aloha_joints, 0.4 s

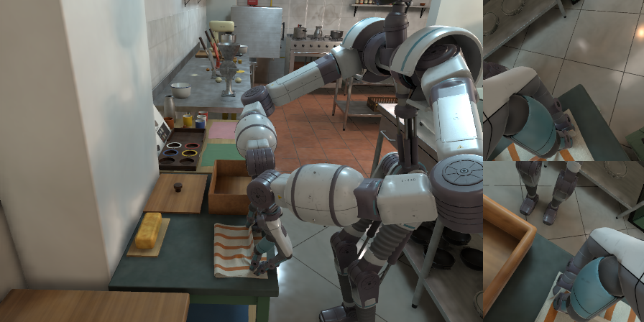R joints 78 11 -92 93 70 -84 -86, 541 146 18, 49 -9 -87, -85 16 -50, 0, tips 21 43 153, 30 58 153, 7 57 152. L joints 68 63 -79 108 71 -80 -144, 567 353 18, 49 -9 -86, 85 -15 50, 0, tips 20 -45 154, 31 -58 153, 6 -57 153. Torso joints 532. Camera 754 1120 727, -15 -89 -43, -99 16 2
[1.190, 1.093, -1.376, 1.884, 1.246, -1.398, -2.513, 0.00, 0.020, -0.045, 0.154, 0.031, -0.058, 0.153, 0.006, -0.057, 0.153, 1.358, 0.184, -1.605, 1.618, 1.225, -1.470, -1.510, 0.00, 0.021, 0.043, 0.153, 0.030, 0.058, 0.153, 0.007, 0.057, 0.152, 0.532]

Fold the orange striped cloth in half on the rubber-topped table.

[1.176, 1.121, -1.377, 1.917, 1.242, -1.388, -2.502, 0.00, 0.025, -0.078, 0.140, 0.028, -0.041, 0.145, 0.007, -0.050, 0.149, 1.348, 0.185, -1.612, 1.658, 1.212, -1.476, -1.468, 0.00, 0.025, 0.074, 0.141, 0.028, 0.041, 0.145, 0.007, 0.051, 0.149, 0.531]
